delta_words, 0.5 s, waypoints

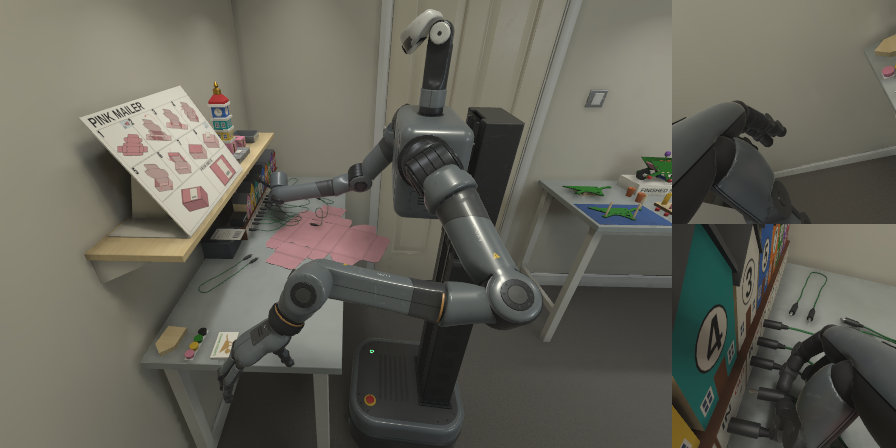R -313 719 1379, -42 91 3, 22 7 97, 0, tips 17 33 107, 25 55 110, 6 45 63, -14 43 57. L -150 569 400, 0 100 0, 94 0 35, 96, tips 17 13 122, 29 -106 123, 6 -107 125, -18 -107 121. Base. Camera 743, 0 51 86, 100 0 0

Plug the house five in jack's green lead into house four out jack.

R left 13 away 1 tipaway 0t501505498i500495497m500500500r500500500 L right 0 B500500500
